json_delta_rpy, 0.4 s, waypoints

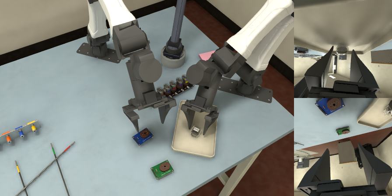R 396 39 119, 48 43 -77, -67 74 0, 75. L 301 174 20, 71 -5 -70, 18 98 12, 47. Camera 794 179 787, -57 -21 -79, -34 94 0

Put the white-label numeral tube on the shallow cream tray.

{"right": {"position": {"x": 0.3, "y": 0.2, "z": -0.1}, "grip": 0.99}, "left": {"position": {"x": -5.7, "y": -1.0, "z": 48.1}, "rotation": {"roll": -0.1, "pitch": 0.1, "yaw": 0.1}, "grip": 1.00}}
